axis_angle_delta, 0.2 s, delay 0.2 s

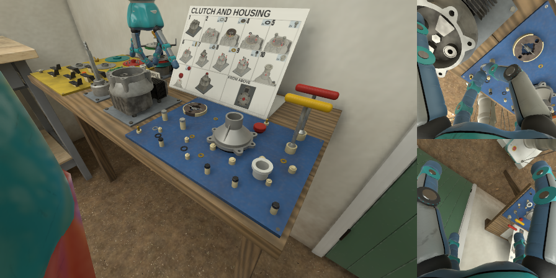R 383 -249 1301, 0 0 -100, 0 100 0, 126, tips 0 -73 123, 72 0 123, 0 72 123, -72 0 123. L 375 542 953, 0 1 -100, 98 18 0, 3, tips 0 7 124, 87 0 116, 0 -9 124, -87 0 116. Base. Head 47 37. Camera 135 64 1085, 54 58 -61, 73 -68 0

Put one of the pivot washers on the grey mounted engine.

right position: 0.0 0.0 0.0; rotation: -0.11 -0.99 0.00 0.1
left position: -4.3 7.2 0.8; rotation: 0.16 0.13 -0.98 1.2; gripper: 0.0; thumb: 0.0 -0.4 -0.2; index: 0.0 0.0 0.0; middle: 0.0 0.7 -0.3; ring: 0.0 0.0 0.0
base: 0.0 0.0 0.0
head: -0.1 -0.1
